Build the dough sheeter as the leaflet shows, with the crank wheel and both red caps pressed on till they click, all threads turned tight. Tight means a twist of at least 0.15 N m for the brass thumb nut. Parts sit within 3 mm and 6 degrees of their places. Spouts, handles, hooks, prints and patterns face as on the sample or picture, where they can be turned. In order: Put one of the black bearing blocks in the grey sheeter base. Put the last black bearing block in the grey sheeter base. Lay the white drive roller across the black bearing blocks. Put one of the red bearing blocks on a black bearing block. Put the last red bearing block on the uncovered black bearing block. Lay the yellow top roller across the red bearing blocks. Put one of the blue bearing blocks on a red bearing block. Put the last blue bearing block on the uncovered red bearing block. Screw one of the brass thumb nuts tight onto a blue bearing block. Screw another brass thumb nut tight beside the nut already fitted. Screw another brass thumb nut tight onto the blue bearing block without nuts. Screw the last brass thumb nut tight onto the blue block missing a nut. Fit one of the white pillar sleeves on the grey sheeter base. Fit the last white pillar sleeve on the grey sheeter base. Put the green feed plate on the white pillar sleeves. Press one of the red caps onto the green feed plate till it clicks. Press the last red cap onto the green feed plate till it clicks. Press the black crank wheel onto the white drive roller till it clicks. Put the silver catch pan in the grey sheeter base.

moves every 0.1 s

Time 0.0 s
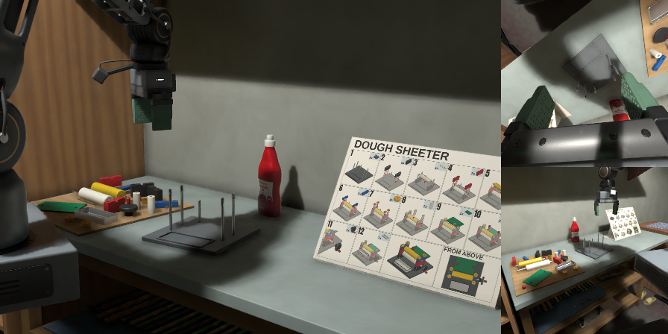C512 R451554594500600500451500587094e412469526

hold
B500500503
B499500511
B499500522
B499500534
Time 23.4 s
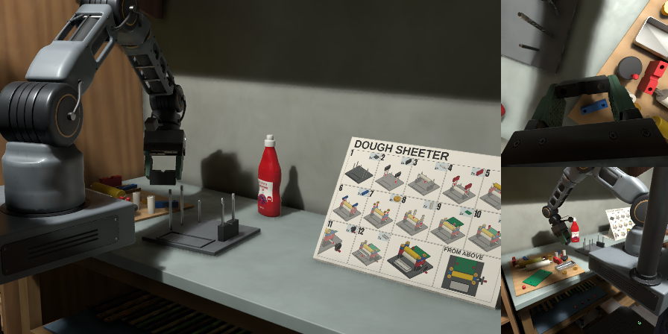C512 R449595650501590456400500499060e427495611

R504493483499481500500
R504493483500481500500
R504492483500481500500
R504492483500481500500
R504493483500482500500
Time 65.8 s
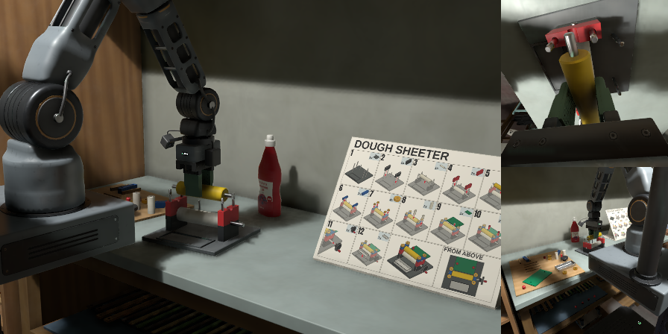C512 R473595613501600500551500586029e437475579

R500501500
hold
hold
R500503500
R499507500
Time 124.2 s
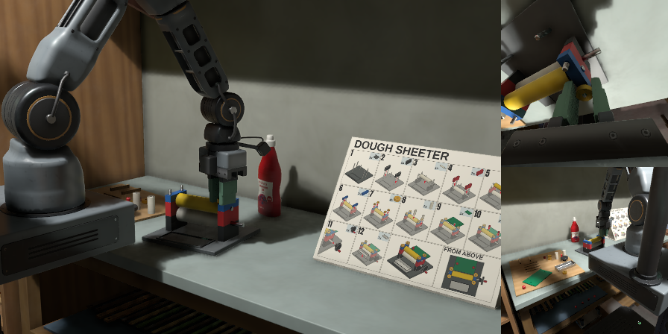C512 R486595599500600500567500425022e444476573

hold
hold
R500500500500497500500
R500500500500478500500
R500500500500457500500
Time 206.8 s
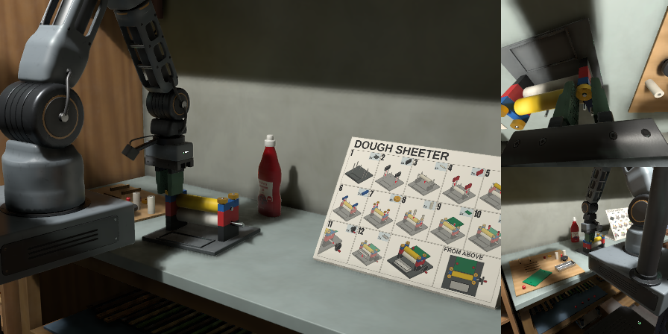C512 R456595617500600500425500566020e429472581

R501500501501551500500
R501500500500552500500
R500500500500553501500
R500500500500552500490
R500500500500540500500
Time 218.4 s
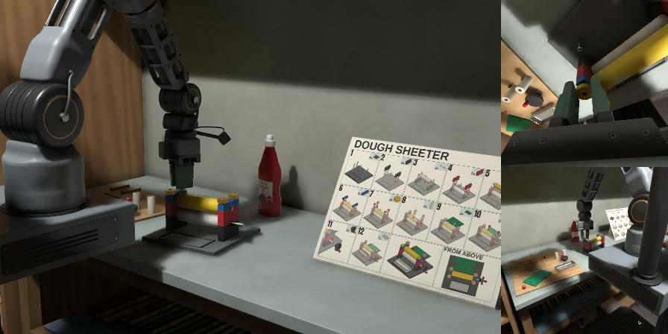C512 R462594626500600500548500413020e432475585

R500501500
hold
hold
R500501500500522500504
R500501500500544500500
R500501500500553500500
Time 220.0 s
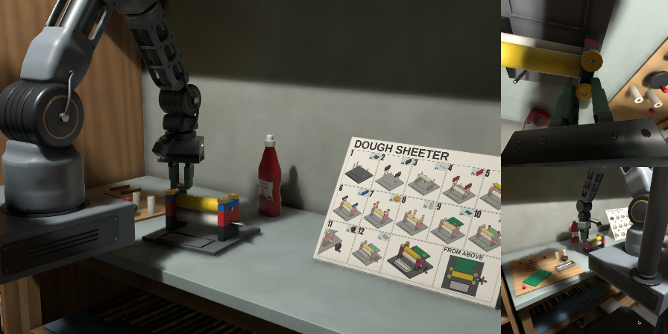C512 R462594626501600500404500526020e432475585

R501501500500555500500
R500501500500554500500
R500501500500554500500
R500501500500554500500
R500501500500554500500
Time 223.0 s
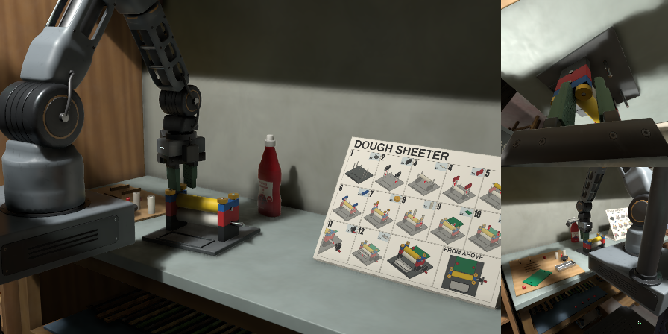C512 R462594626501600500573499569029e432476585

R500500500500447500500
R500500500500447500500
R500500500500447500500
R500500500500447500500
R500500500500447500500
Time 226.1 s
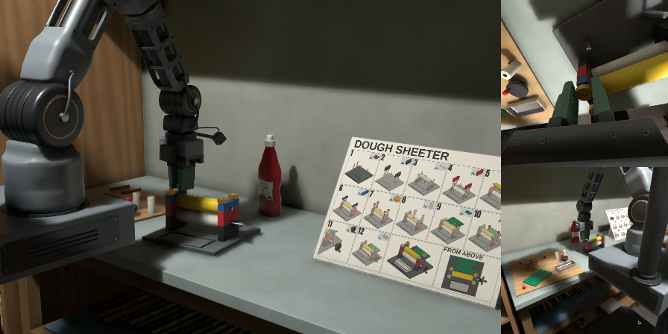C512 R462595626500600500571500430022e432476585

hold
R500500500500500500492
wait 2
R500500500500522500500
R500500500500544500500
R500500500500553500500
R500500500500553500500
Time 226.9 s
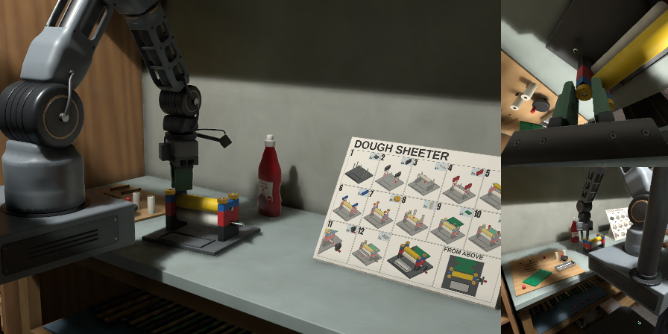C512 R462595626500600500527500404022e432476585

R500500500500553500500
R500500500500553500500
R500500500500553500500
R500500500500553500500
R500500500500553500500
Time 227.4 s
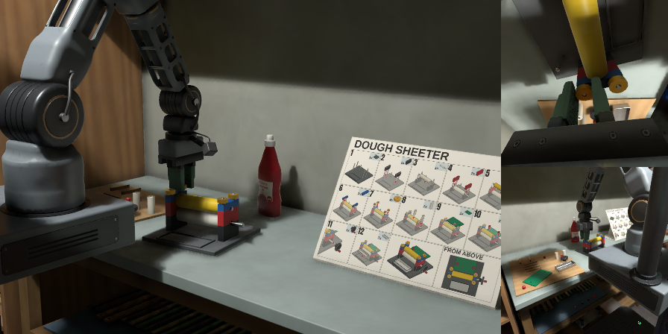C512 R462595626500600500442500419022e432476585

R500500500500553500500
R500500500500553500500
R500500500500553500500
R501500500500553500500
R501500500500553500500
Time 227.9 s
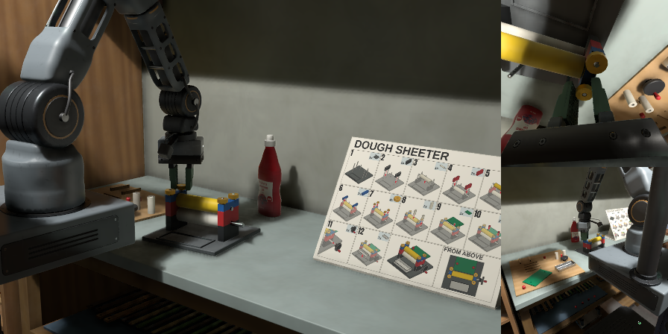C512 R462595626500600500401500514022e432476585

R501500500500553500500
R501500500500553500500
R501500500500552500500
R501500500500553500500
R501500500500553500500
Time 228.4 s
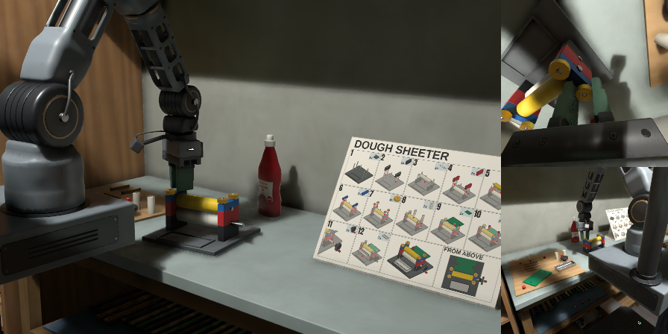C512 R462595626500600500458500591022e432476585

R501500500500553500500
R501500500500553500500
R500500500500553500500
R500500500500553500500
R501500500500553500500
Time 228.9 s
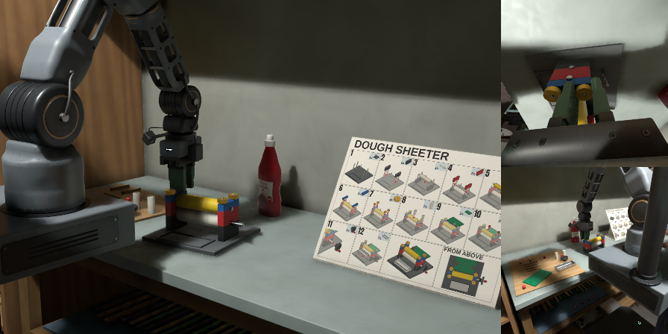C512 R462595626500600500553500585022e432476585

R501500500500553500500
R500500500500553500500
R500500500500553500500
R500500500500553500500
R500500500500553500500
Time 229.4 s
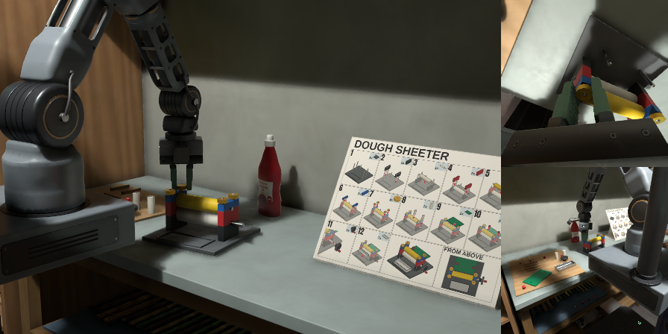C512 R462595626500600500600500502022e432476585

R500500500500549500510
R500500500500531500508
hold
hold
hold
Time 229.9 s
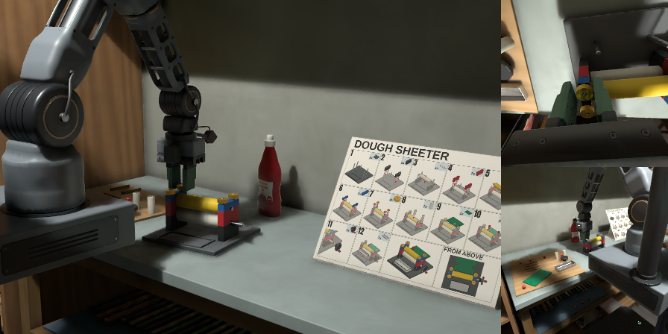C512 R462595626500600500590500456030e432476585

hold
R500499500500497500500
R501499500500478500500
R501500500500458500500
R500501500500449500500
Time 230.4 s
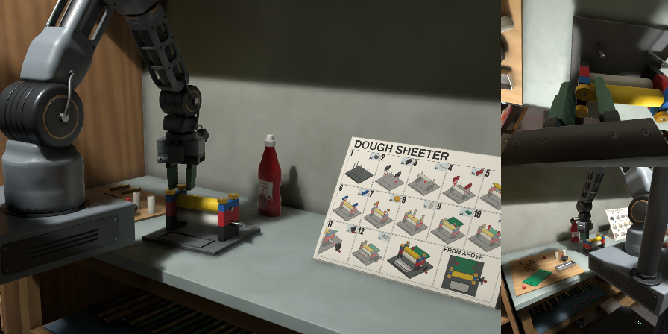C512 R462595626500600500597500478030e432476585

R500500500500447500500
R500500500500447500500
R501500500500447500500
R500500500500447500500
R500500500500447500500
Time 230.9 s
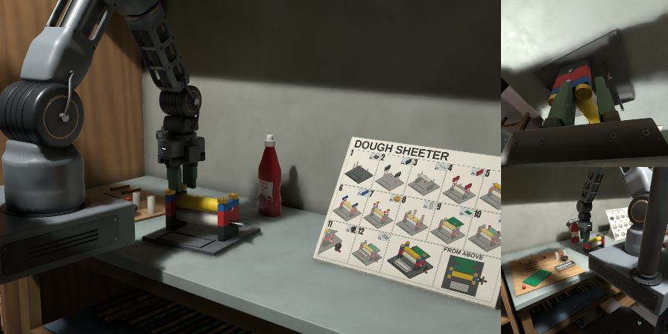C512 R462595626501600500565500576030e432476585

R500500501500447500500
R500500501500447500500
R500500500500448500500
R500500500500448500500
R500499500500447500500
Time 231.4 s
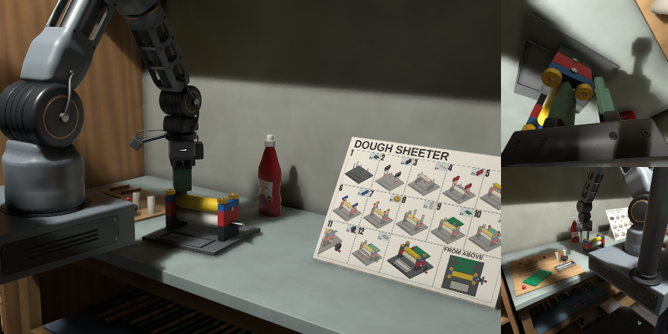C512 R462595626501600500482500598030e432476585

R500500500500447500500
R500500500500447500500
R500500500499447500500
R500500500500447500500
R500500500500447500500
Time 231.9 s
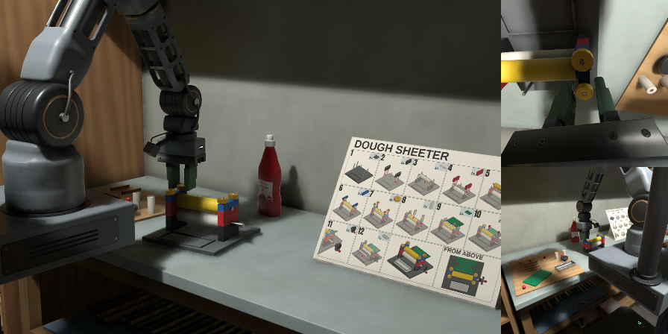C512 R462595626500600500404500529030e432476585

R500500500500447500500
R500500500500447500500
R500500500500447500500
R500500500500448500500
R500500500500447500500
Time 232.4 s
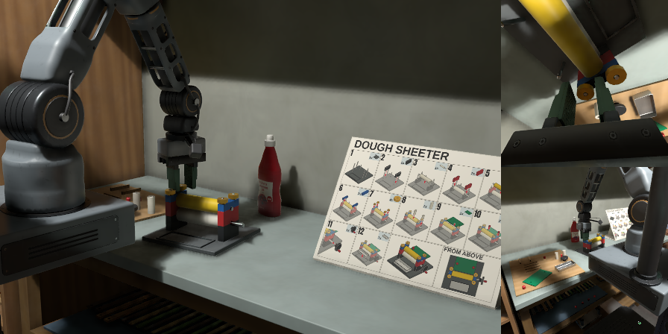C512 R462595626500600500423500436030e432476586

R500500500500447500500
R500500500500447500500
R500500500500447500500
R500500499500447500500
R500499499500448500500
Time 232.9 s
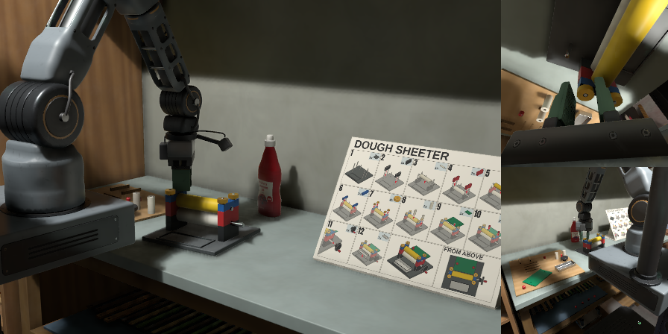C512 R462595626500600500512500401030e432476586

R500499499500448500500
R499500499500451500500
R500500500501469500500
R500500500501489500500
R500500500500498500500
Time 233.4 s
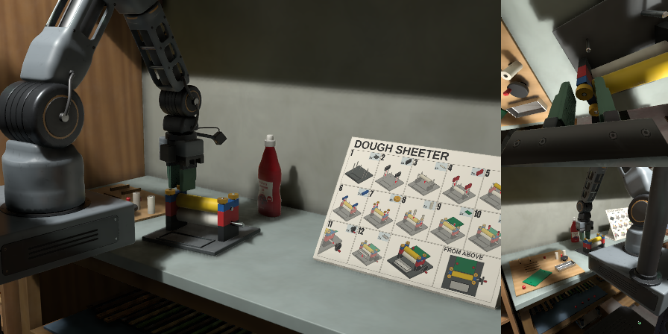C512 R462595626500600500571500429030e432476585

R500500500500500500485
hold
hold
hold
hold
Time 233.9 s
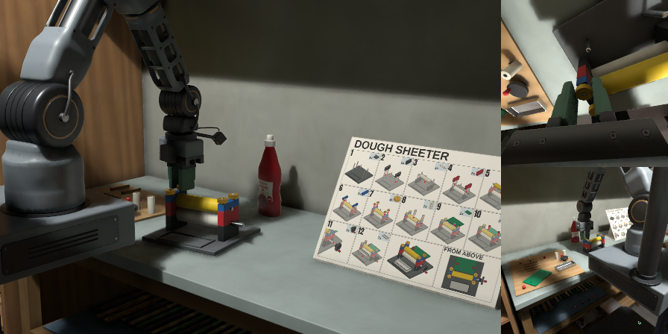C512 R462595626500600500571500429024e432476585

hold
hold
R500500500500500500492
hold
hold
R500500500500522500504
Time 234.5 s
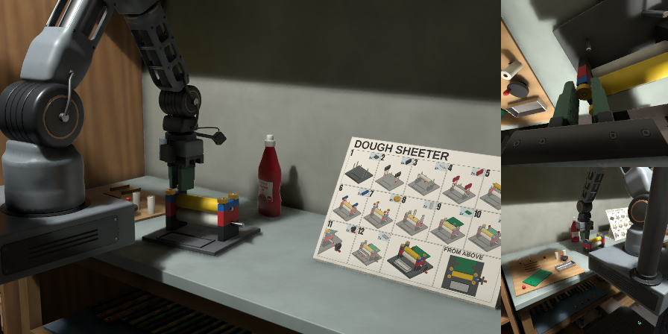C512 R462595626500600500571500429020e432476585

R500500500500544500500
R500500500500552500500
R500500500500552500500
R500500500500553500500
R500500500500553500500
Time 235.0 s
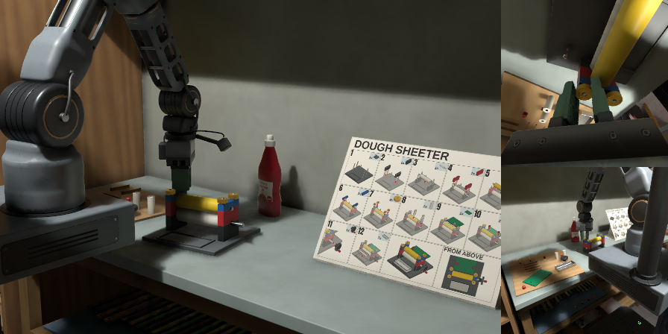C512 R462595626501600500488500401020e432476585

R500500500500553500500
R500500500500553500500
R500500500500553500500
R500500500500553501500
R500500500500553501500
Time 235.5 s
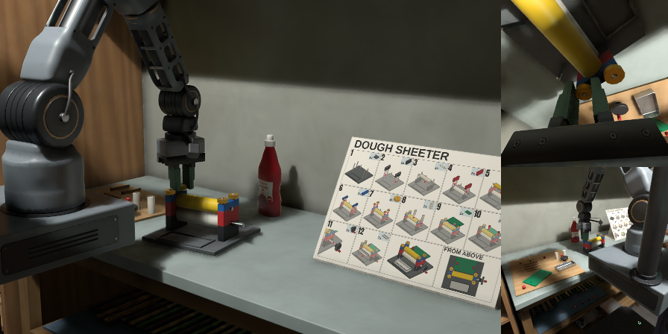C512 R462595626501600500410501456020e432476585

R500500500500553500500
R501500500500553500500
R501500500500553500500
R501500500500553500500
R501500500500553500500
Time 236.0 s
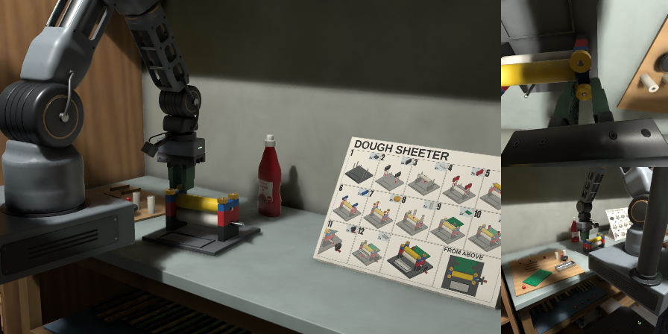C512 R462595626500600500414500551020e432476585

R501500500500553500500
R501500500500553500500
R501500500500553500500
R501500500500553500500
R501500500500553500500
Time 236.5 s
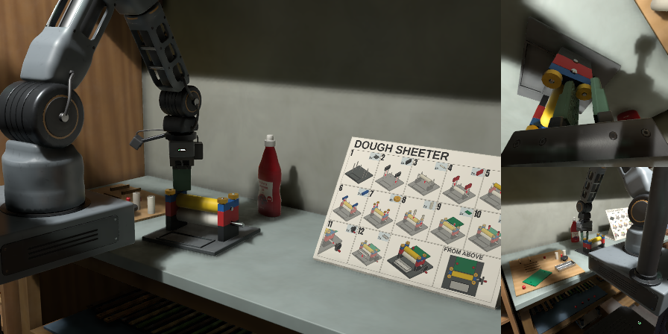C512 R462595626500600500496500600020e432476585

R500500500500553500500
R500500500501553500500
R500500500500553500500
R501500500500553500500
R500500500500553500500
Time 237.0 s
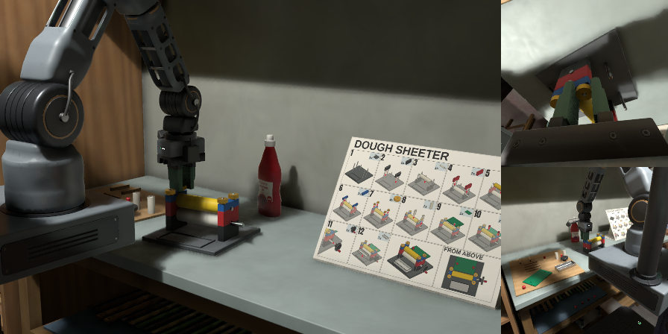C512 R462595626500600500582500558020e432476585

R500500500500553500500
R500500500500553500500
R500500500500553500500
R500500500500549500510
R500500500500530500509
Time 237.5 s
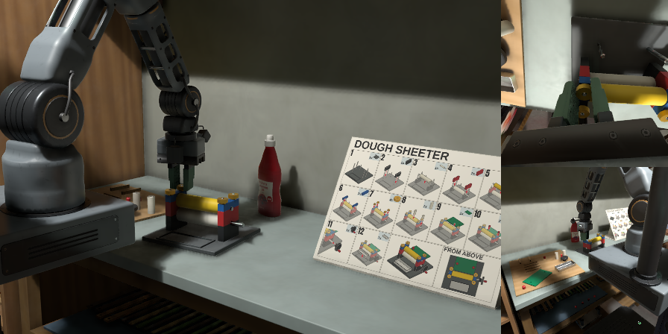C512 R462595626500600500596500473020e432476585

R500500500500511500500
hold
hold
hold
R500500500500496500500
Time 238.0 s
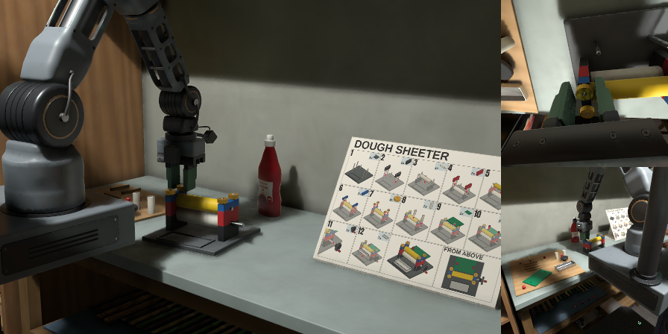C512 R462595626500600500590500456029e432476585

R501500500500478500500
R501500500500458500500
R500500500500449500500
R500500500500447500500
R500500500500447500500
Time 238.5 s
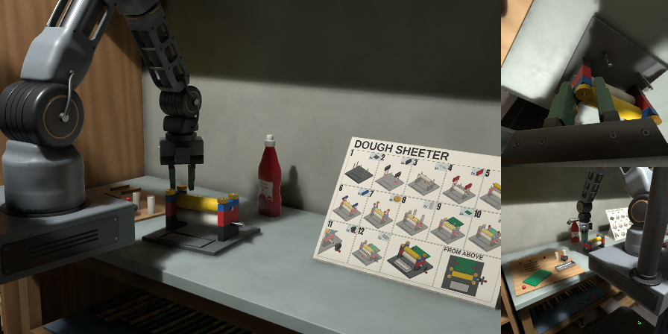C512 R462595626500600500596500526029e432476585

R501500500500447500500
R501500501500448500500
R500500501500447500500
R500500500500447500500
R500500500500447500500
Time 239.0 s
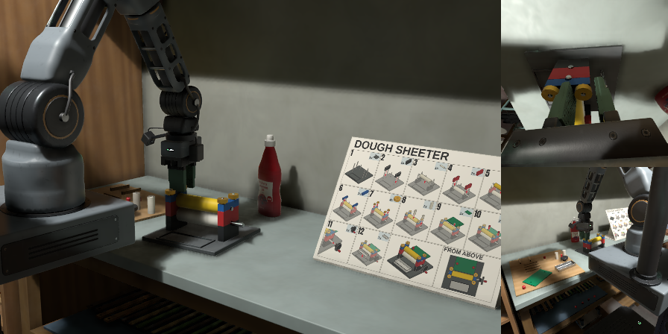C512 R462595626500600500531500595029e433476586

R500500500500447500500
R500500500500447500500
R500500500500447500500
R500500500500447500500
R500500500500447500500
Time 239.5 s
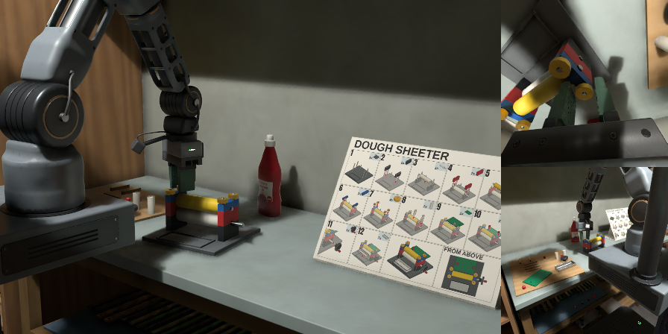C512 R462595626500600500445500584029e433476586

R500500500500447500500
R500500500500447500500
R500499500500448500500
R500499500500448500500
R500500500500447500500
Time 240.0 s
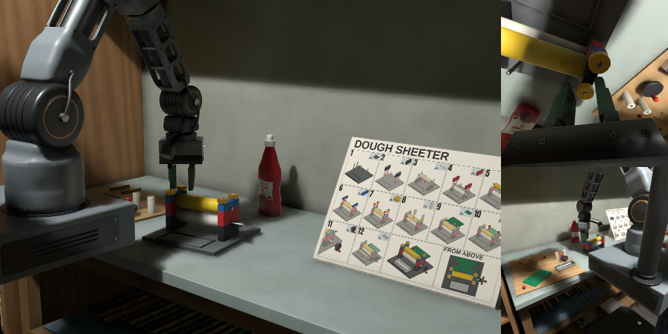C512 R462595626500600500400500490029e432476586

R500500500500447500500
R500500500500447500500
R499500500500447500500
R499500500500447500500
R500500500500447500500
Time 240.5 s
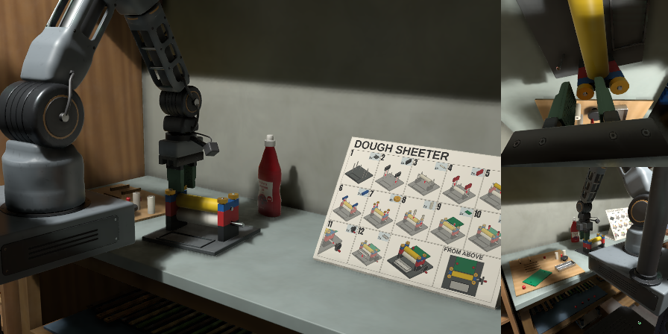C512 R462595626500600500454500411029e432476586

R500500500500447500500
R500500499500447500500
R500500499500447500500
R500500499500447500500
R500500500500451500500
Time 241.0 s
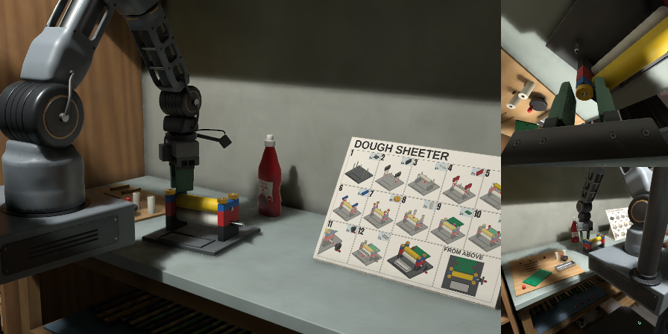C512 R462595626500600500549500413029e432476586

R500500500500470500500
R500500500501489500500
hold
R500500500500500500485
hold
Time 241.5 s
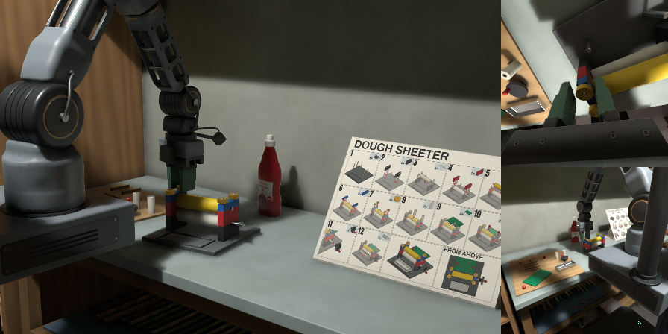C512 R462595626500600500571500430029e432476585

hold
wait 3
R500500500500500500492
hold
hold
R500500500500523500500
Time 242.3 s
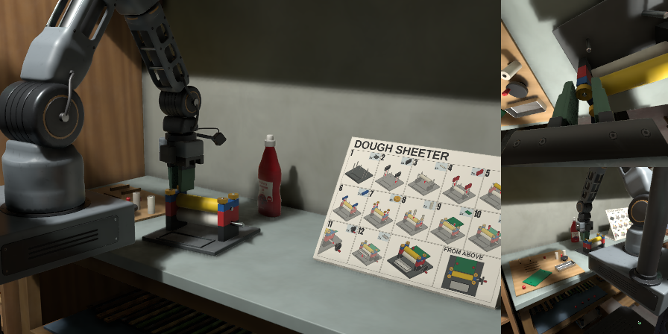C512 R462595626500600500568500427022e432476586

R500500500500546500500
R500500500500555500500
R500500500500555500500
R500500500500555500500
R500500500500555500500
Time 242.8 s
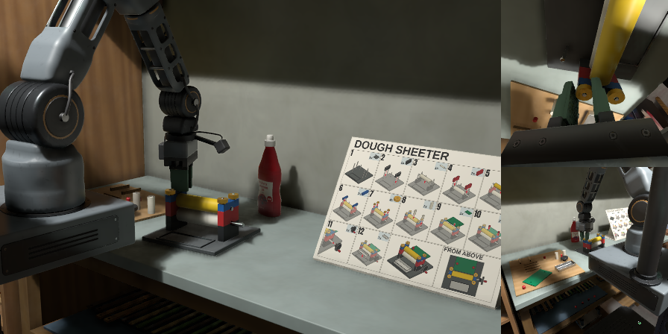C512 R462595626500600500474500404022e432476586

R500500500500555500500
R500500500500555500500
R500500500500555500500
R500500500500555500500
R500500500500555500500
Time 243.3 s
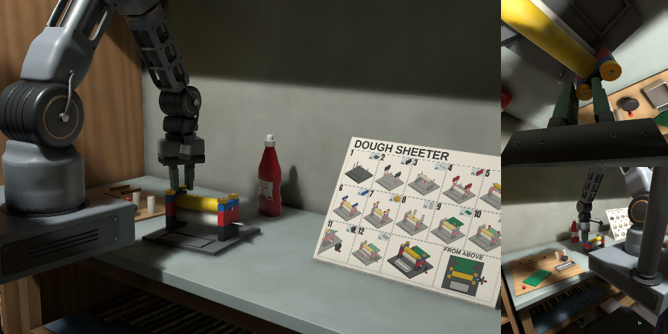C512 R462595626500600500404500473022e432476586

R500500500500556500500
R501500500500555500500
R501500500500555500500
R501500500500555500500
R501500500500555500500
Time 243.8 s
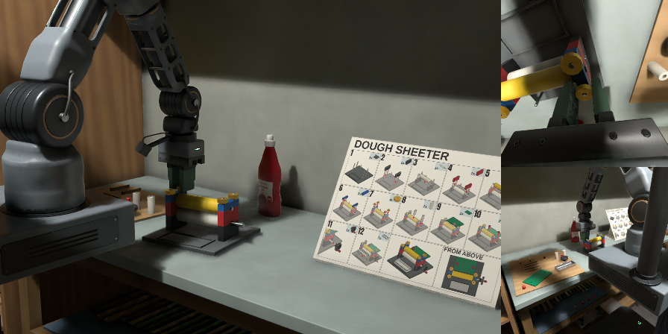C512 R462595626500600500427500569022e433476586

R501500500500555500500
R501500500500556500500
R501500500500555500500
R501500500500555500500
R501500500500555500500
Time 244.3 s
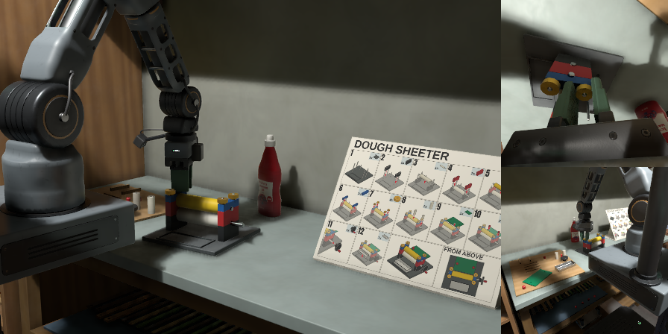C512 R462595626500600500522500598022e433476586

R501500500500555500500
R500500500500556500500
R500500500500556500500
R500500500500555500500
R500500500500552500504
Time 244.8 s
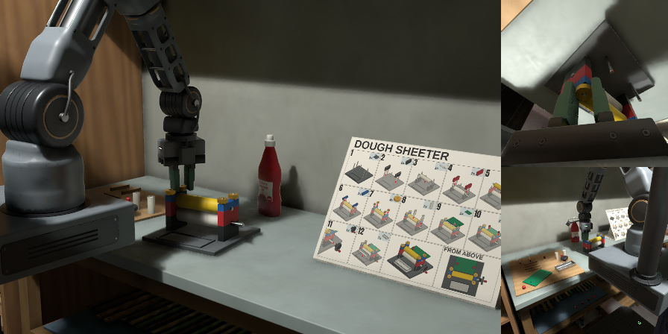C512 R462595626500600500595500533022e433476586

R500500500500534499500
R500500501500513499490
hold
hold
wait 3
R500500500500522500500
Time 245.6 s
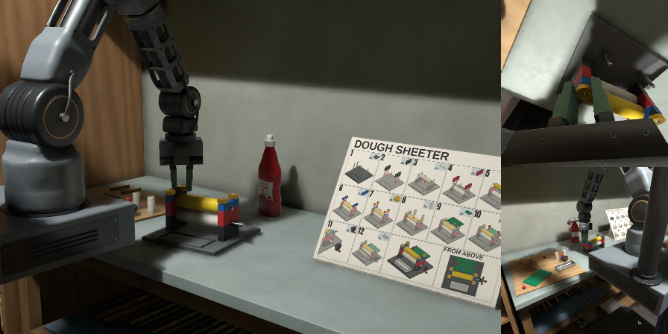C512 R462595626501600500599499513022e432476586

R500500500500539500500
R501500500500529500500
R500500500500511500500
R500500500500502500504
hold
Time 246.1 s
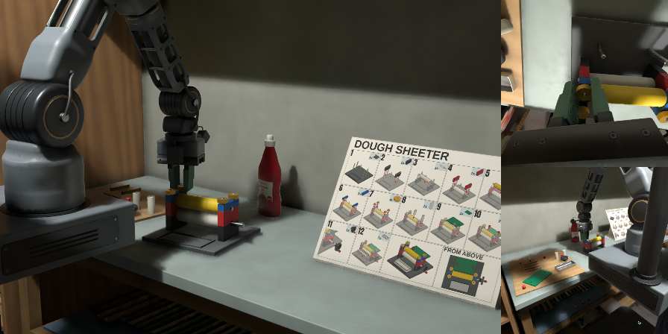C512 R462595626501600500597499475020e432476586

hold
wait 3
R500500500500510500490
R500500500500518500500
R500500500500515500500
hold
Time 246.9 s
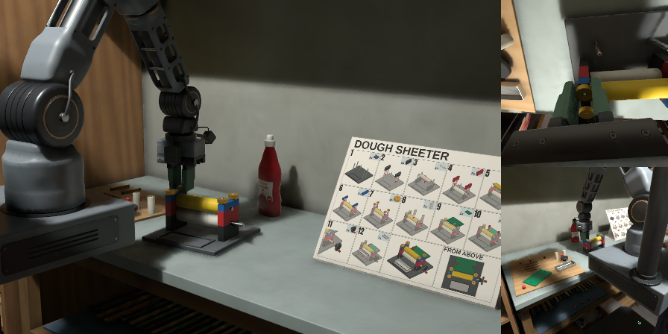C512 R462595626500600500591499459021e432476586

hold
hold
hold
R500500500500501500510
R500500500500501500508
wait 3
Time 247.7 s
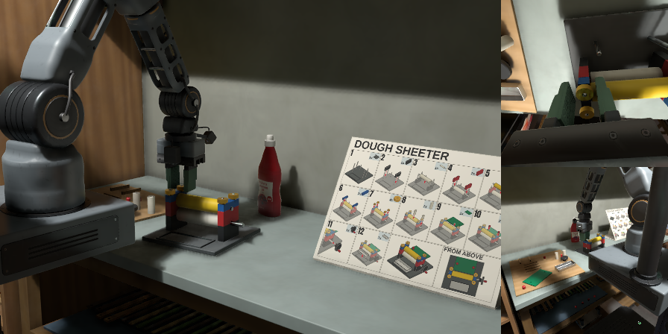C512 R462595626500600500591499458030e432476586

hold
R501500500500488500500
R501500500500466500500
R500500500500451500500
R500499500500446500500
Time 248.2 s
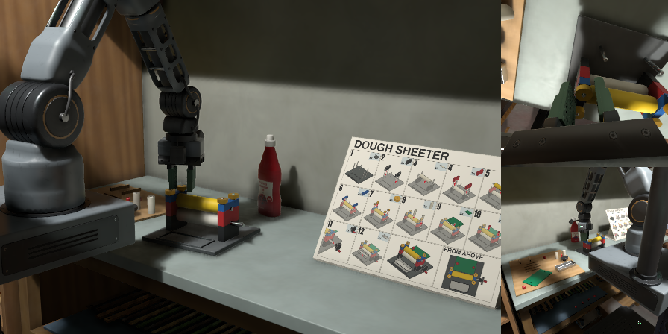C512 R462595626501600500600499499029e433476586

R500499500500445500500
R500500500500446500500
R500500500500446500500
R500500500500445500500
R500500500500457500500
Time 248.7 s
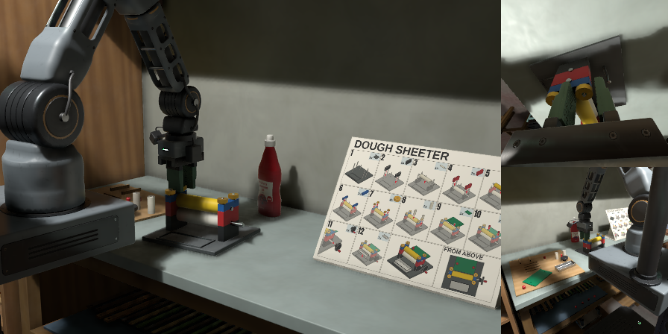C512 R462595626501600500553499585029e432476586

R500500500500479500500
hold
hold
R500500500500501501481
hold
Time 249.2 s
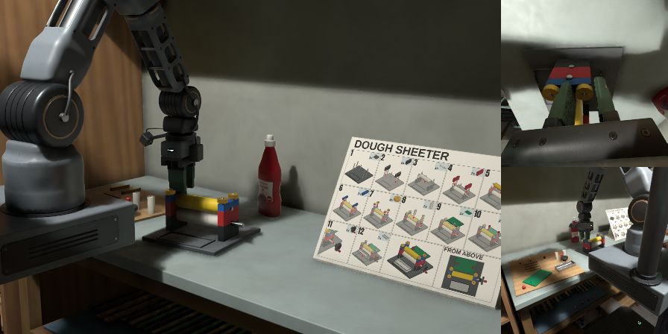C512 R462595626500600500536500593029e432476586

R500500500500500500500
hold
R500500500
hold
hold
